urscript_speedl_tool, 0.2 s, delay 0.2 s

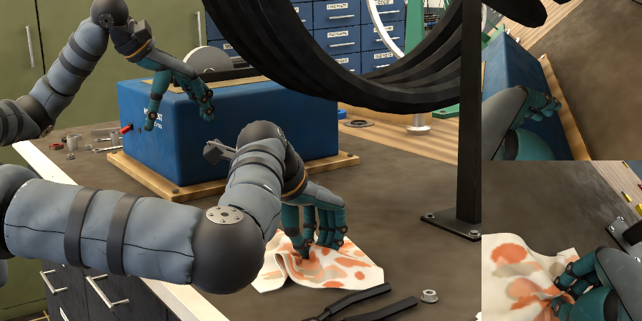R 75 406 943, 2 100 3, 64 -3 77, 0, tips 17 48 120, 24 58 125, 4 53 123, -12 53 122, -27 55 110. L -123 252 1211, 0 100 0, -88 0 -47, 96, tips 15 12 123, 21 -106 124, 4 -106 125, -13 -107 122, -28 -104 102. Camera 420, -1 27 96, 100 5 0

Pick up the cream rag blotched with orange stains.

speedl(in_tool([0.008, 0.001, -0.002, 0.00, 0.00, 0.00]), a=5) # right
rq_move(255) # right
set_thumb([0.000, 0.000, 0.000]) # right
set_index([0.000, 0.000, 0.000]) # right
set_middle([0.002, -0.008, -0.001]) # right
set_ring([0.000, -0.007, 0.000]) # right
set_little([-0.001, -0.005, 0.000]) # right
speedl(in_tool([-0.008, 0.005, -0.001, 0.00, 0.00, 0.00]), a=5) # left
rq_move(0) # left
set_thumb([0.000, 0.000, 0.000]) # left
set_index([0.000, 0.000, 0.000]) # left
set_middle([0.000, 0.000, 0.000]) # left
set_ring([0.000, 0.000, 0.000]) # left
set_little([0.000, 0.000, 0.000]) # left
